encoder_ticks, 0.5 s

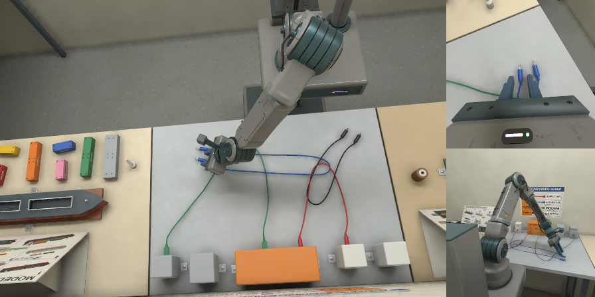R joints 3 38 -32 121 142 -25 114, 391 -331 35, -18 -54 -82, -95 31 1, 28. Torso joints 530. Base. Camera 770 -170 1155, -34 -9 -94, 3 99 -10
2081,2479,1680,3420,3665,1766,3348,28,530,0,0,2048

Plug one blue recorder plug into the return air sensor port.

2099,2514,1684,3413,3643,1792,3372,28,530,0,0,2048
